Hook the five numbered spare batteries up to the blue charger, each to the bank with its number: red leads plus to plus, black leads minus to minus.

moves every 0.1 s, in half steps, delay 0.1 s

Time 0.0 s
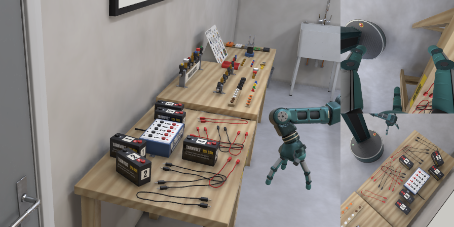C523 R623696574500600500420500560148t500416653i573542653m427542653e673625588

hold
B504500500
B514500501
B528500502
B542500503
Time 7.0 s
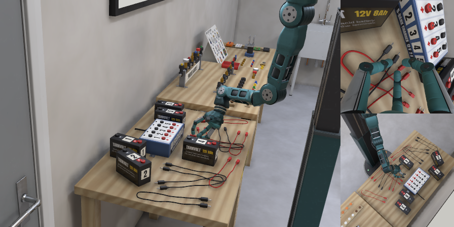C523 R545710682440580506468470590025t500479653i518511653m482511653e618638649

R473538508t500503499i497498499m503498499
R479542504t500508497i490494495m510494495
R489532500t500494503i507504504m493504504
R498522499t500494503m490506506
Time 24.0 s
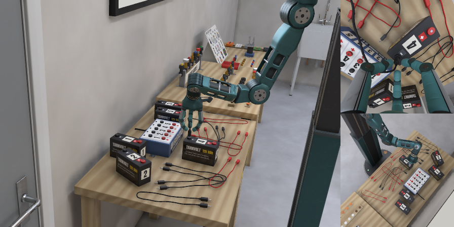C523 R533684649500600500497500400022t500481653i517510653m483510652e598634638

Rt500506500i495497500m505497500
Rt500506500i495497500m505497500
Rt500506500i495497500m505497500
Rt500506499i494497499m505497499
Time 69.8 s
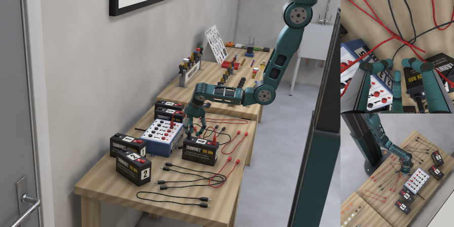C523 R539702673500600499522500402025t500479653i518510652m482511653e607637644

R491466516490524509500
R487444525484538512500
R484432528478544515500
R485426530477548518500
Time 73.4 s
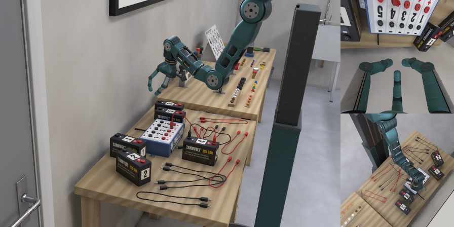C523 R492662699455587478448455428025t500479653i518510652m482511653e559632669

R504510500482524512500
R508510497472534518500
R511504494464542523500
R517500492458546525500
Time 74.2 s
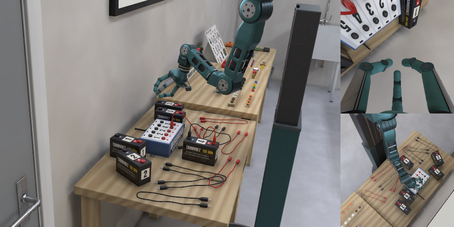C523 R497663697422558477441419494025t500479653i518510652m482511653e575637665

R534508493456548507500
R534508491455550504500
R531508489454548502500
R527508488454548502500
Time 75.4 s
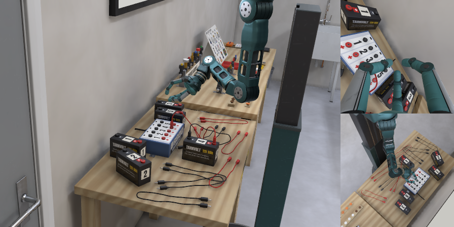C523 R510665689420560505491479597025t500479653i518510652m482511653e589639649

R516502488449536478500
R522506490449536476500
R528512490450538474500
R536518492451538472500
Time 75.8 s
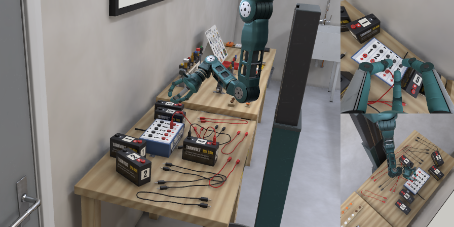C523 R515666687433574500517515597025t500479653i518510652m482511653e590639648

R543526492451538472500
R548538490450540474500
R552548486451540478500
R552560475448540484500
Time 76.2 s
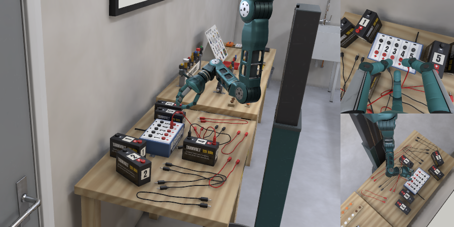C523 R525674685445583489547541578025t500479653i518510652m482511653e591638644

R548570464448538490500
R536584457451536498500
R524598456455532502500
R509606465468522503500
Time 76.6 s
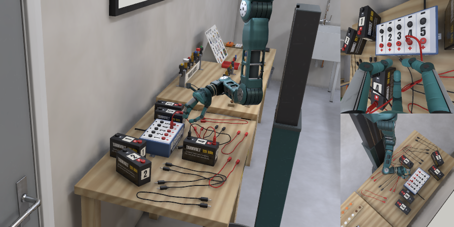C523 R532690676443578474564563545025t500479653i518510652m482511653e591637638

R501606477479510504500
R499586488489502500500
R500558496495498496500
R501528498
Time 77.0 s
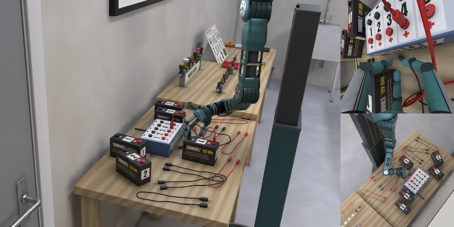C523 R532708673441574468565567535025t500479653i518510652m482511653e589638645

R501510498501498498500
hold
hold
hold
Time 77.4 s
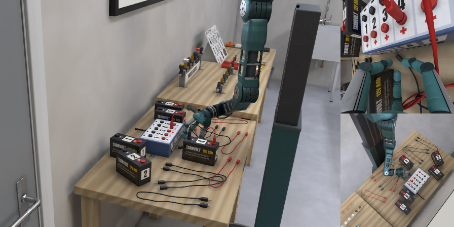C523 R533709672441574468565567536025t500479653i518510652m482511653e589638646

hold
R484514493500502500500
R470528485499504502500
R470538485
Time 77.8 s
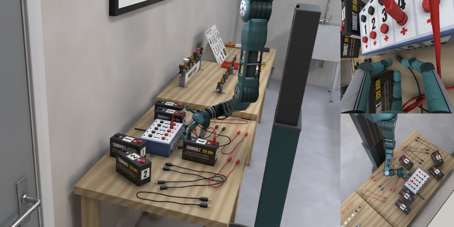C523 R530711671441574468565567535025t500479653i518510652m482511653e589639646

R481538489
R489530495
R496518498
R502510501
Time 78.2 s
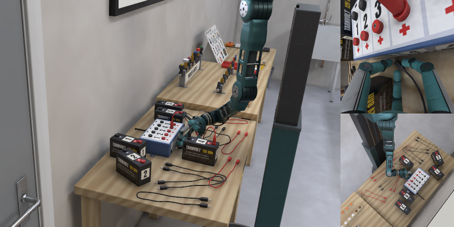C523 R527718669440574468565568535023t500479653i517510652m483510652e588639651

hold
R500506500i503502501m497502501
Ri503502502m496502502
Ri504502502
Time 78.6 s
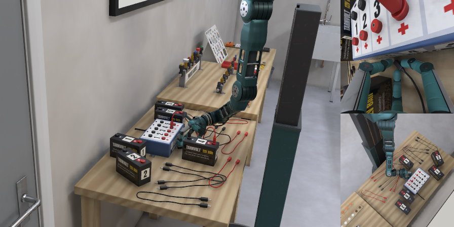C523 R527718669440574468565568535022t500479653i516509651m484509651e588639652

Rt500504500i500500502m500500502
Rt500505500i498499501m502499501
Rt500505500
Rt500505500i497498501m503498501
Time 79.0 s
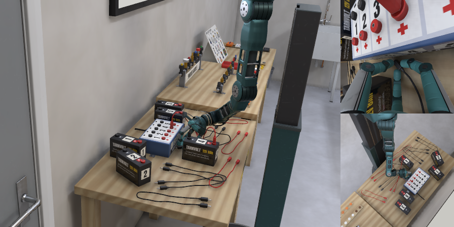C523 R527718670440574469565568535016t500483653i514508651m486508651e588639652

Rt500505500i502501501m498501501
Rt500505500
Rt500505500
Rt500505500
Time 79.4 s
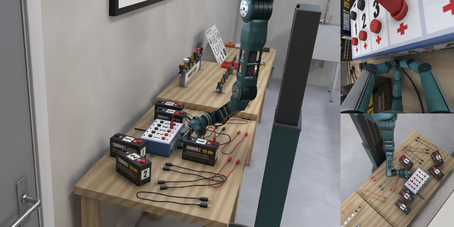C523 R527718670440574469565568535011t500489653i514508651m487508651e587639652

Rt500503500
Rt500504498i496498499m504498499
Rt500508494i490495495m510494495
Rt500512492i485492491m515491491
R500502500i486492492
R500494500t500510495i486492492
R500484500t500508496
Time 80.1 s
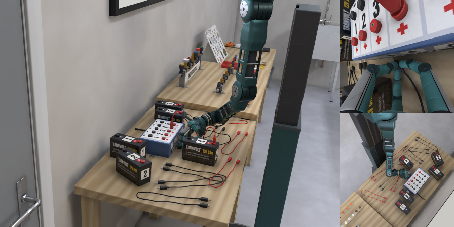C523 R527718669440574468565568535006t500494650i513507651m488507651e588639651

R500474500i485492492m514492492
R501470498t500504498i485492492m515492492
R500476500i485493491m515493491
R500484500i484493491m515493491
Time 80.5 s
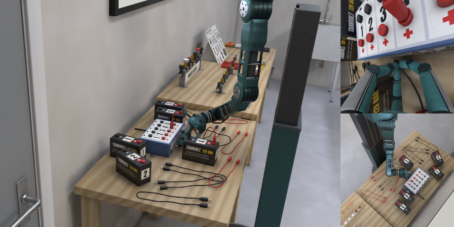C523 R527714669440574469565567535005t500496649i512507651m488507651e589639648

Ri484493491m516493491
Ri484493491m516493491
R500500500i484493491m516494491
Rt500504498i484494491m516494491
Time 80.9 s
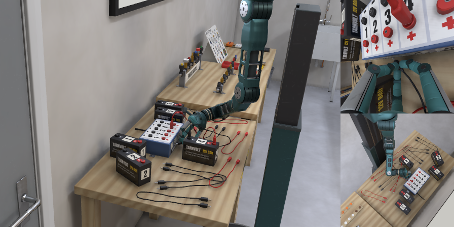C523 R527712670440574469565567535005t500496650i512507651m488507651e590639646

Ri484494490m516494490
Ri483494490m517494490
R503494499500498496500i483494490m517494490
R511476500498492484500i483494491m517495491
R518454504500484474500t500503499i483495491m517495491
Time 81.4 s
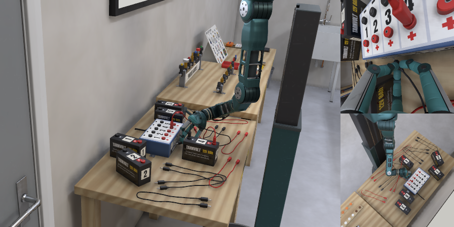C523 R527711669442575468566566535005t500495650i512507651m488507651e590638646

R515426511505474463500i483495491m517495491
R498408519511470459500i482495490m517495490
R471404527519468467500i482495490m518495490
R445414531525470478500i482495490m518495490
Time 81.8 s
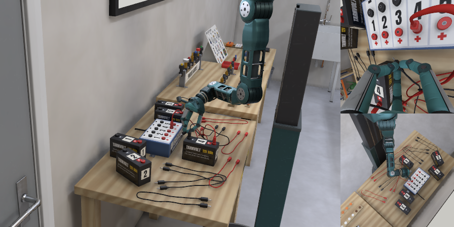C523 R528693673473590466572543554005t500495650i512507651m488507651e591639647

R425428533525472487500t500502499i482495490m518495490
R414440532525476493500i482495490m518495490
R410448535527480499500i482495490m518495490
R411454540529484498500i482495490m518495490
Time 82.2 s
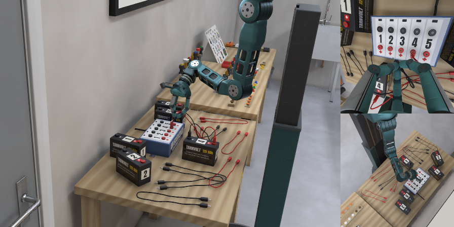C523 R512680680484597480563525573005t500495650i512507651m488507651e580638659

R412462547534492493500i481495489m519495489
R421472546538498484500t500501499i481495489m519496489
R446494533541506472500i481495490m519496490
R472518514543512462500t500501500i482496490m518496490
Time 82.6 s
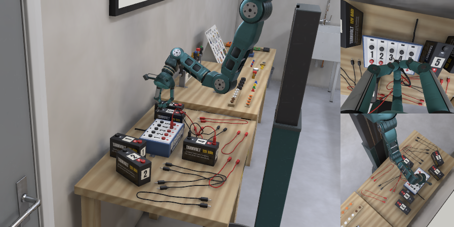C523 R498675689493600502562503578005t500495650i512507651m488507651e568635666

R491538492542514455500i482496490m518497490
R496546483539514451500t500501500i482496490m518496490
R493548495535514450500i481496490m518496490
R490544509532516453500i481496490m519496490
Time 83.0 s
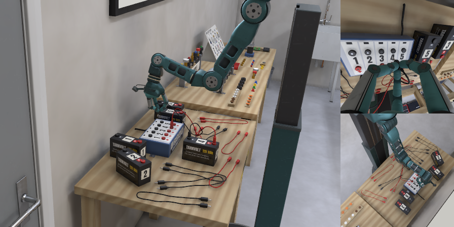C523 R496684689532590531562456565005t500495650i512507651m488507651e551630663

R492536508527516457500i481496490m519496490
R499530497525512463500i481496490m518497490
R502524495516506479500i481496490m518497490
R504518495i481496490m518497490
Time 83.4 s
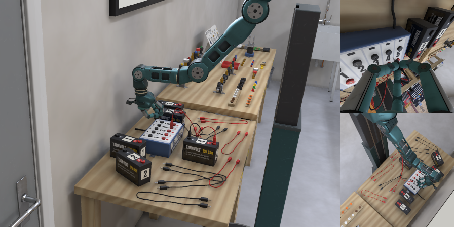C523 R496689690555573540553432551005t500495650i512507651m488507651e538623663

R504510500i481496490m519496490
Ri481496490m519496490
Ri481496490m519496490
Ri481496490m518497490
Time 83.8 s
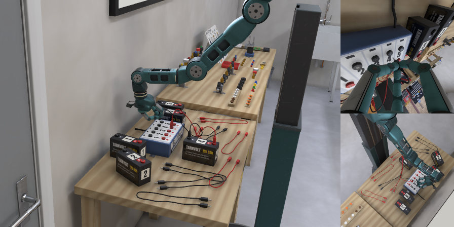C523 R496691689556572541552431550005t500495650i512507651m488507651e536621662

Ri481496490m518497490
Ri481496490m519496490
R500502500i481496490m519496490
R498504499498500504500i481496490m519496490
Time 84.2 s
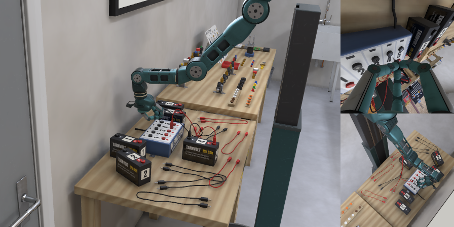C523 R496691689556572541552431550005t500495650i512507651m488507651e536621662

R496508500498500505500i482496490m518497490
R497514501i482496490m518497490
R499520502499500502500i481496490m519496490
R500516500i481496490m519496490
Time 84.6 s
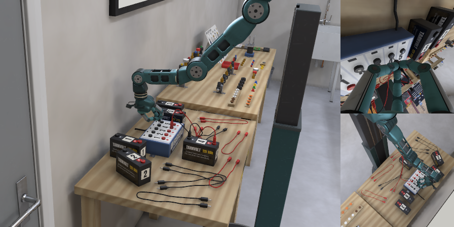C523 R496694690554574540554433551005t500495650i512507651m488507651e536621663

Ri481496490m519497490
Ri481496490m518497490
R500504500i482496490m518497490
Ri482496490m518497490
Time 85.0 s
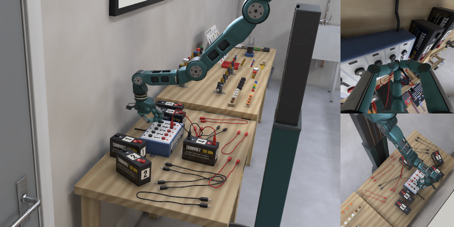C523 R496695690554574540554433551005t500495650i512507651m488507651e536621663

R499506502i481496490m518497490
Ri482497490m518497490
R502506501i482497490m518497490
Ri482497490m518497491
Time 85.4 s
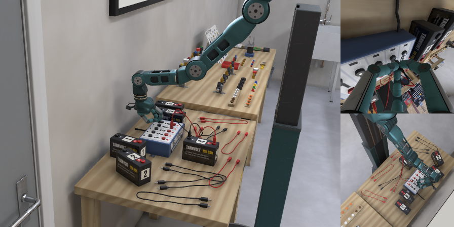C523 R495695690554574540555433551005t500495650i512507650m488507650e535620663

R504506502i482496490m518497491
Ri481496490m518497491
Ri482496490m518497491
Ri482497490m518497491
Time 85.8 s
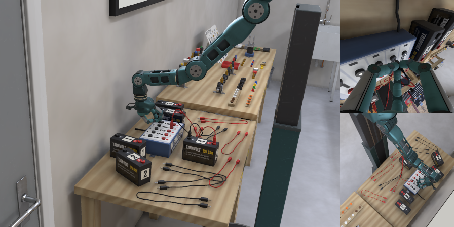C523 R495695690554574540555433551005t500495650i512507650m488507650e535621663

Ri482497490m518497491
Ri482496490m518497491
R504508502i481496490m518497491
Ri481496490m518497491
Ri481496490m518497491
R503506503i481496490m518497491
Ri481496490m518497491
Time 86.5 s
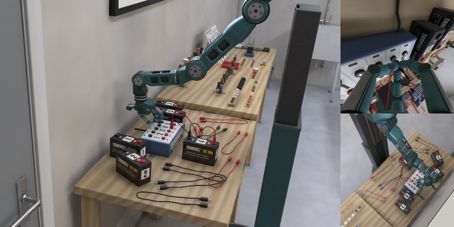C523 R496696690554574540555433551005t500495650i512507650m488507650e536621663

R502508501i481496490m518497491
R502508501i481496490m518497491
Ri481496490m518497491
Ri481496490m518497491
